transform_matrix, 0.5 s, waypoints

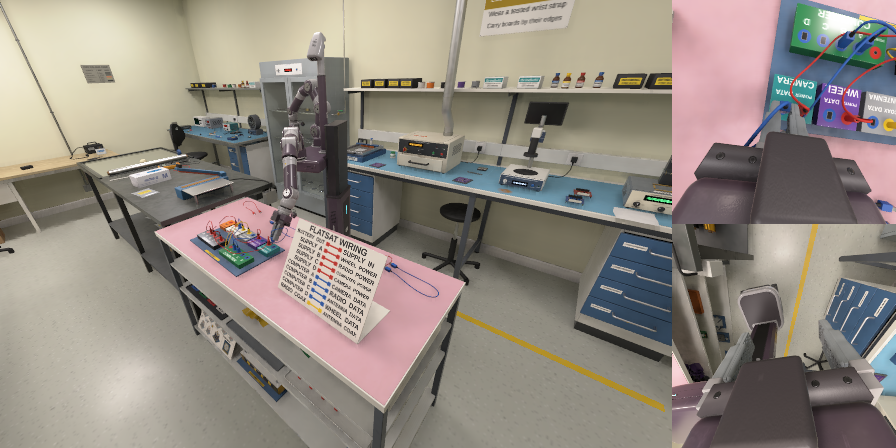R 308 -273 312, 0 0 -100, 0 -100 0, 94. L -97 769 84, 22 52 -82, 93 -38 1, 14. Base. Camera -807 1750 773, 32 -82 -47, -94 -35 -3
right matrix: 1.000 0.000 0.000 0.308 0.000 -1.000 -0.001 -0.273 0.000 0.001 -1.000 0.312; gripper: 0.094
left matrix: 0.303 0.926 0.224 -0.097 0.765 -0.377 0.522 0.769 0.568 0.013 -0.823 0.084; gripper: 0.014
base: 0.000 0.000 0.000

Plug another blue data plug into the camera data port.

right matrix: 1.000 0.000 -0.001 0.308 0.000 -1.000 0.000 -0.272 -0.001 0.000 -1.000 0.312
left matrix: 0.303 0.926 0.224 -0.096 0.764 -0.377 0.523 0.772 0.569 0.012 -0.822 0.066; gripper: 0.000
base: 0.001 0.000 0.000
